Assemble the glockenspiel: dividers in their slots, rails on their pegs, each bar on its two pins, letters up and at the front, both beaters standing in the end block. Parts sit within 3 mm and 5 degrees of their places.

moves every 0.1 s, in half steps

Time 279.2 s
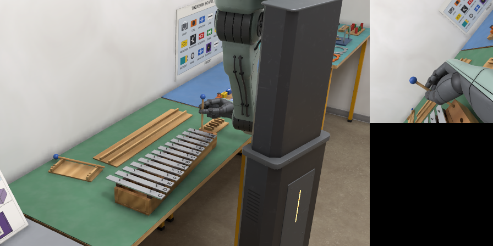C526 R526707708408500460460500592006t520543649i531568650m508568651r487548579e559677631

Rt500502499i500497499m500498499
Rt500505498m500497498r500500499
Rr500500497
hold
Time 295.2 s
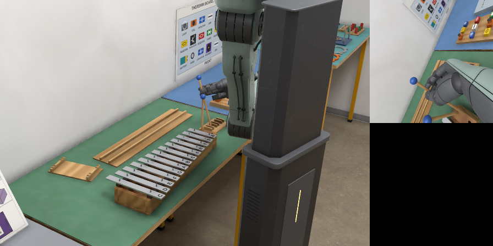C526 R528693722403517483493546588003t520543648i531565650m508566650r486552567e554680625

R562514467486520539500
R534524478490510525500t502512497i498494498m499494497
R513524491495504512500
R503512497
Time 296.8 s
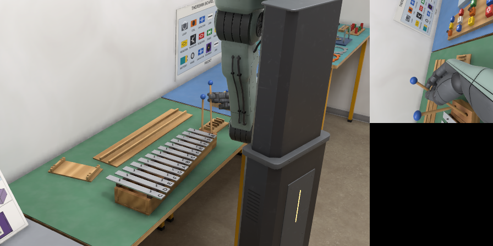C526 R534698721400497491491550586003t520543649i531565650m508565650r486552567e556682620

R498506507
R500504506
R500504506
hold
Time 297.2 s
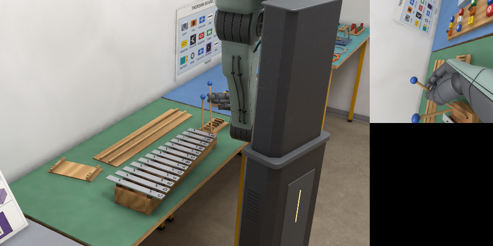C526 R534699722400497491491550586003t520543649i531565650m508565650r486552567e556681622

hold
R500500500
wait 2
R502494487511500501500
R505486472525502502500
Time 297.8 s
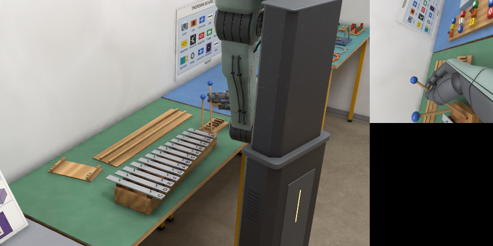C526 R534699720400498491491544589003t520543649i531565650m508565650r486552567e556682620

R505486463531502502500
R504488459532500503500
R504490459534498505500
R503492458534498505500
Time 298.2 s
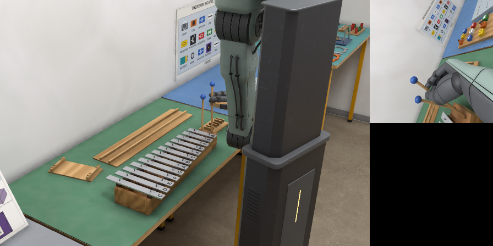C526 R535696711400498491491520598003t520543649i531565650m508565650r486552567e553684613

R504498459531500505500
R502504463528500505500
R502506469524500503500t501512496m500496498
R503512476518500503500
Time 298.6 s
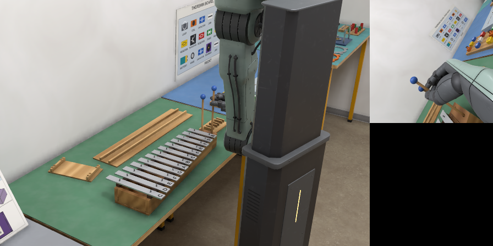C526 R536697703400498491491500600003t520543649i531565650m508565650r486552567e551686607

R502518487510498502500
R500524497
R499526501
R499524501
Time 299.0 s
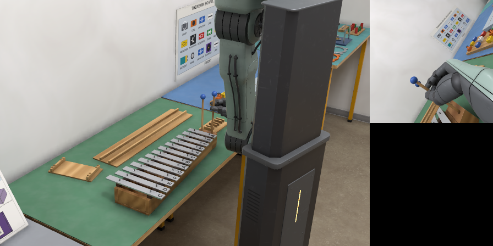C526 R536702703401497490490497599003t520543649i531565650m508565650r486552567e552685608

R500518500
R499512499
R499506499
R500502500
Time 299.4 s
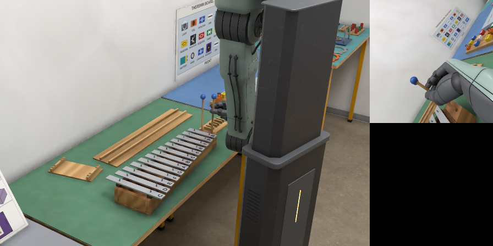C526 R536704702401497490490497599003t520543649i531565650m508565650r486552567e553685609

hold
R500500500
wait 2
R500506500t500509497i499494498m500497498
R499512499t500507498i499495498m500498499
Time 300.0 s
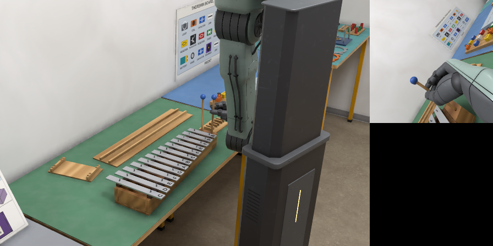C526 R536705702401497490490497599003t520543649i531565650m508566650r486552567e553685609

R499512499t499506498i499496498r500499501
R499508501t500505499r501499502
Rt500504499i499497499m500499500r501499503
Rr500499503
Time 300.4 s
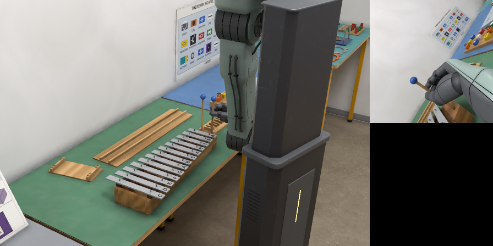C526 R536707703401497490490497599005t520542649i530566650m508566650r487551569e553685609

Rr500499503
Ri500497499r500499503
Rt499504499
Rr500499502
hold
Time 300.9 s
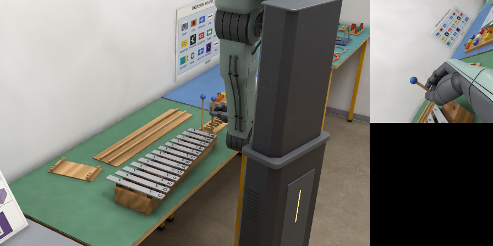C526 R536707703401497490490497599005t519542649i531566650m508566650r486549573e553685609

Rr500500502
Rt500503499i499498499r500500501
Rt500501500i500499500m500499500r500500499
Rt500499500i500501500m500501500r500500499
hold
Rt500499500i500501500m500502500
Rt500499500i500501500
Rt500497500i500503500m500503500
Rt500494500i500508500m500508500r500500502
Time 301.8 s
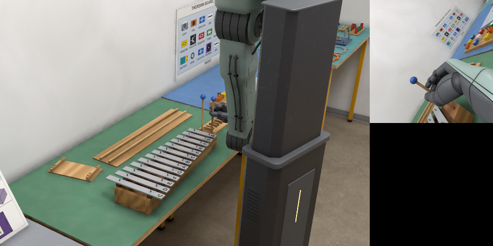C526 R536707703401497490490497599011t519539649i531569650m508569650r487549573e553685609

Rt500493500i500510500m500509500r500499504
Rt500496500r500499505
Rt500499500
Ri500501500r500500502
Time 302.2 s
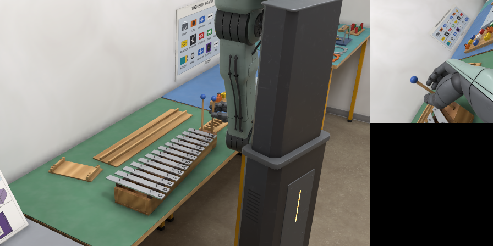C526 R536707703401497490490497599024t519534649i531578650m508577650r487548579e553685609

Rr500500501
Rr500500501
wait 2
R520500501t500498500i500502500m500503500
R540500502t500495500i500506500m500506500
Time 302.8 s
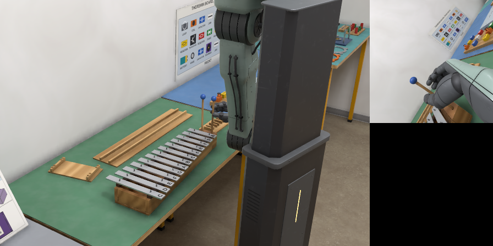C526 R539707703401497490490497599026t519534649i531578650m508579650r487548579e554685610

R552498505500500497500t500491500i500509500m500509500
R549494504500500494500t500491500i500509500m500508500
R530474503501500486500
R506456500502500475500
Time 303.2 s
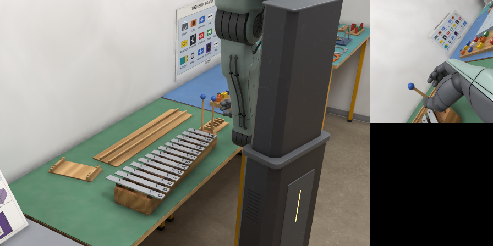C526 R547703704401505491490497600044t519524649i531588650m509587650r487548579e558683613

R490448495502500469500
R482446495503500470500
R480444496503502470500
R476444497502502466500
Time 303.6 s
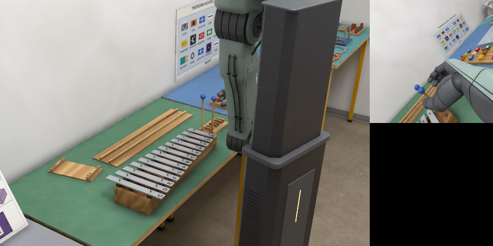C526 R543692703405530492491498600045t519524649i531588650m509588650r487548579e553685608

R470442497502500460500
R463442501504500456500
R447450512505500448500
R438460523505500442500
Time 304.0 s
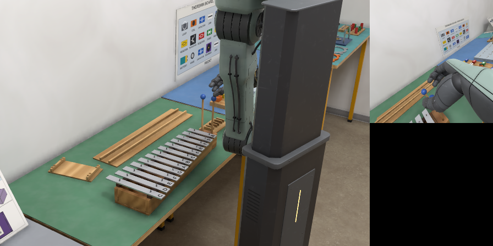C526 R534682704423564494491499600045t519524649i531588650m509588650r487548579e550686607

R443474529506500444500
R453490528507500451500
R468508518505500469500
R480516507502500485500
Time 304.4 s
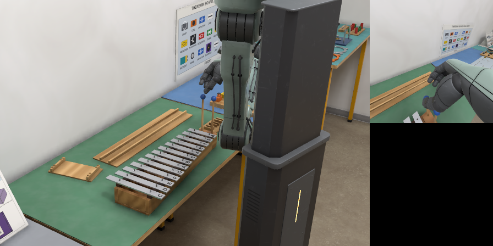C526 R526682709446584496490498600045t519524649i531589650m509588650r487548579e547685613

R491510502
R497502500501500499500
hold
hold
hold
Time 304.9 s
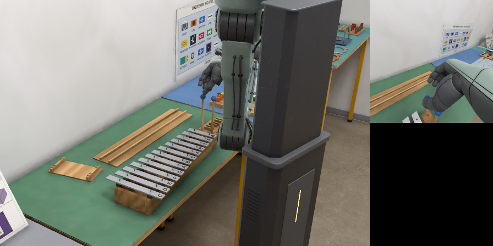C526 R525683709448585497490497599045t519524649i531589650m509588650r487548579e546685612

R494510500
R490518501
R486522499
R486522499
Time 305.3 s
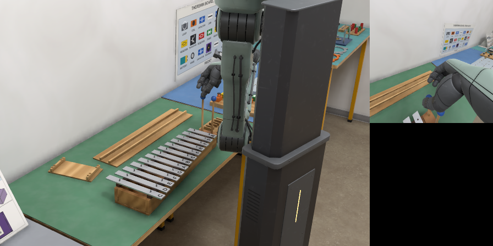C526 R523686709448585497490498599045t519524649i531589650m509588650r487548579e545686610

R487520498
R490516501
R493510501
R499506501
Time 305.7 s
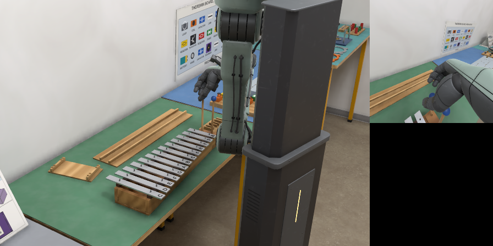C526 R521690709448585497490498599045t519524649i531589650m509588650r487548579e544686608

R500504503
R501500504
R503498503
R503500503
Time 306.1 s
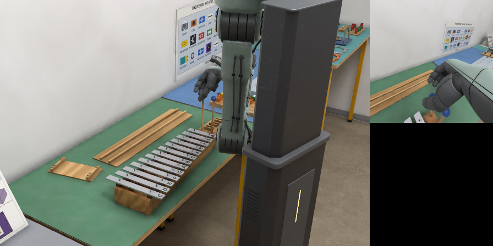C526 R521690710448585497490497599045t519524649i531589650m509588650r487548579e544686608

hold
R501500501
R503500503
hold
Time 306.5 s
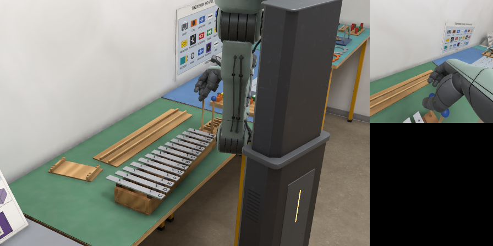C526 R522690711448585497490497599045t519524649i531589650m509588650r487548579e544686609

R501500501
R501500501
hold
hold
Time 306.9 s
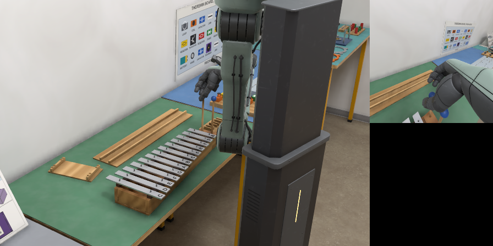C526 R522690711448585497490497599045t519524649i531589650m509588650r487548579e544686609

hold
hold
hold
R502492496t500501500i500499500
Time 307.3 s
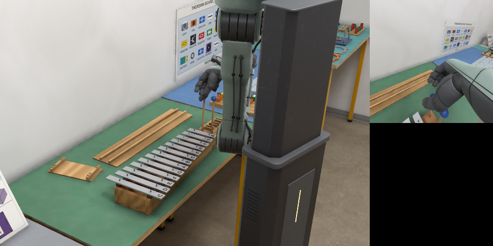C526 R522690711448585497490497599045t519524649i531589650m509588650r487548579e544686609

R505484493t500497500i500502500m500503500
R514472495t500494500i500506500m500507500
R523462499t500493500i500507500m500508500
R534454505
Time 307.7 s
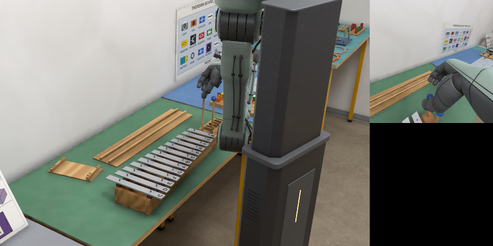C526 R525684710448585498491497600055t519519649i531593650m509594650r487548579e546685611

R543452510
R554450516
R563450519
R564452518
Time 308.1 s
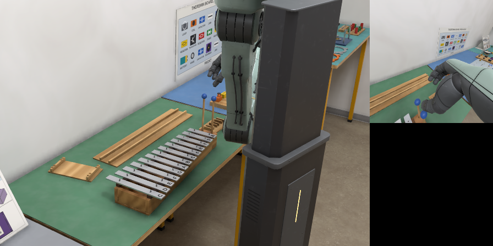C526 R537674713448585497490497599059t519517649i531595650m509596650r487548579e552682622

R558458518
R542468514
R526478509
R511490504
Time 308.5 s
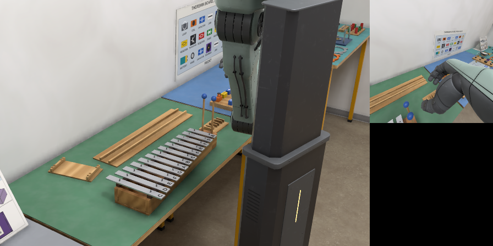C526 R547666716448585497490497599059t519517649i531595650m509596650r487548579e558678630

R503498500
hold
hold
hold
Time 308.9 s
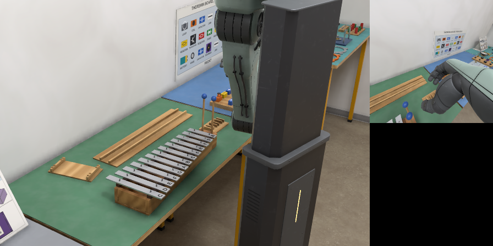C526 R547666716448585497490497599059t519517649i531595650m509596650r487548579e558678630

hold
hold
hold
hold
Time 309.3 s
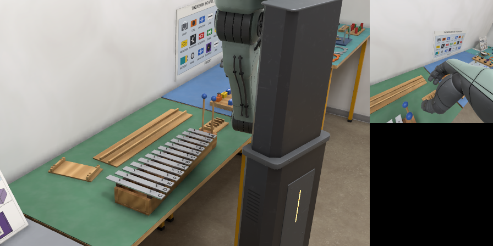C526 R547666717448585497490497599059t519517649i531595650m509596650r487548579e558678630

done
